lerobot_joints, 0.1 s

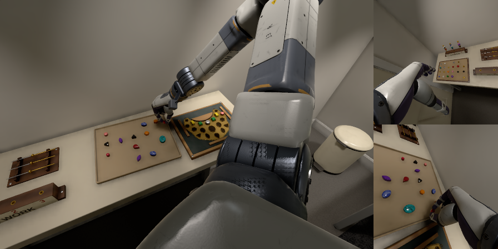R joints -19 120 -27 113 51 -1 57, 437 -465 57, 0 0 -100, 98 19 0, 2, tips 15 34 124, 16 58 126, 6 43 71, -10 40 63, -21 39 58. L joints 98 52 -62 100 74 -98 43, 569 261 378, 0 0 -100, -100 0 0, 96, tips 15 12 123, 21 -106 124, 4 -106 125, -13 -107 122, -28 -104 102. Torso joints 694. Head -59 46. Camera 92 -69 567, 36 -60 -72, -86 -51 0
{"right_j1.pos": -18.8, "right_j2.pos": 120.4, "right_j3.pos": -27.4, "right_j4.pos": 113.2, "right_j5.pos": 51.4, "right_j6.pos": -0.6, "right_j7.pos": 56.8, "right_grip.pos": 2, "right_thumb_x.pos": 15.3, "right_thumb_y.pos": 33.9, "right_thumb_z.pos": 124.2, "right_index_x.pos": 16.1, "right_index_y.pos": 57.6, "right_index_z.pos": 125.7, "right_middle_x.pos": 5.9, "right_middle_y.pos": 43.3, "right_middle_z.pos": 71.5, "right_ring_x.pos": -10.2, "right_ring_y.pos": 40.2, "right_ring_z.pos": 63.4, "right_little_x.pos": -21.3, "right_little_y.pos": 39.1, "right_little_z.pos": 57.5, "left_j1.pos": 98.5, "left_j2.pos": 51.7, "left_j3.pos": -62.2, "left_j4.pos": 100.4, "left_j5.pos": 73.8, "left_j6.pos": -97.5, "left_j7.pos": 43.4, "left_grip.pos": 100, "left_thumb_x.pos": 15.1, "left_thumb_y.pos": 12.0, "left_thumb_z.pos": 123.1, "left_index_x.pos": 21.1, "left_index_y.pos": -105.7, "left_index_z.pos": 124.2, "left_middle_x.pos": 4.0, "left_middle_y.pos": -106.2, "left_middle_z.pos": 125.3, "left_ring_x.pos": -12.5, "left_ring_y.pos": -106.9, "left_ring_z.pos": 121.5, "left_little_x.pos": -28.1, "left_little_y.pos": -104.4, "left_little_z.pos": 102.2, "t1.pos": 694.1, "pan.pos": -59.0, "tilt.pos": 46.0}

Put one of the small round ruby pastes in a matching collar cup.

{"right_j1.pos": -13.5, "right_j2.pos": 123.3, "right_j3.pos": -39.0, "right_j4.pos": 110.8, "right_j5.pos": 46.0, "right_j6.pos": 8.8, "right_j7.pos": 60.5, "right_grip.pos": 0, "right_thumb_x.pos": 15.4, "right_thumb_y.pos": 35.7, "right_thumb_z.pos": 124.1, "right_index_x.pos": 16.7, "right_index_y.pos": 55.8, "right_index_z.pos": 124.6, "right_middle_x.pos": 5.8, "right_middle_y.pos": 43.1, "right_middle_z.pos": 71.3, "right_ring_x.pos": -10.3, "right_ring_y.pos": 40.4, "right_ring_z.pos": 63.2, "right_little_x.pos": -21.0, "right_little_y.pos": 39.1, "right_little_z.pos": 57.5, "left_j1.pos": 98.6, "left_j2.pos": 51.6, "left_j3.pos": -62.2, "left_j4.pos": 100.4, "left_j5.pos": 73.8, "left_j6.pos": -97.6, "left_j7.pos": 43.5, "left_grip.pos": 100, "left_thumb_x.pos": 15.1, "left_thumb_y.pos": 12.0, "left_thumb_z.pos": 123.1, "left_index_x.pos": 21.1, "left_index_y.pos": -105.7, "left_index_z.pos": 124.2, "left_middle_x.pos": 4.0, "left_middle_y.pos": -106.2, "left_middle_z.pos": 125.3, "left_ring_x.pos": -12.5, "left_ring_y.pos": -106.9, "left_ring_z.pos": 121.5, "left_little_x.pos": -28.1, "left_little_y.pos": -104.4, "left_little_z.pos": 102.2, "t1.pos": 694.0, "pan.pos": -58.9, "tilt.pos": 46.0}
